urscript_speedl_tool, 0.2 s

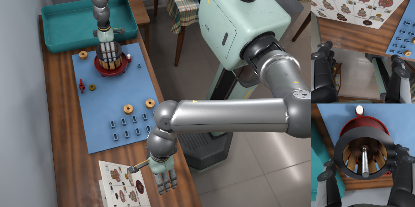R -206 1029 911, 1 100 0, 21 0 -98, 126, tips 0 -71 147, 23 74 146, 0 78 144, -23 73 147. L 41 836 234, 0 100 0, -40 0 92, 126, tips 0 76 145, 23 -74 147, 0 -74 147, -23 -74 147. Base. Camera 1183, 4 87 49, 100 -4 0

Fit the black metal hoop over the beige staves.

speedl(in_tool([0.001, -0.001, 0.023, 0.00, 0.00, 0.00]), a=5) # right
rq_move(20) # right
set_thumb([0.000, 0.000, 0.000]) # right
set_index([0.000, 0.000, 0.000]) # right
set_middle([0.000, 0.000, 0.000]) # right
set_ring([0.000, 0.000, 0.000]) # right
speedl(in_tool([0.000, 0.000, 0.000, 0.00, 0.00, 0.00]), a=5) # left
rq_move(0) # left
set_thumb([0.000, 0.000, 0.000]) # left
set_index([0.000, 0.000, 0.000]) # left
set_middle([0.000, 0.000, 0.000]) # left
set_ring([0.000, 0.000, 0.000]) # left
set_base([0.000, 0.000, 0.00])
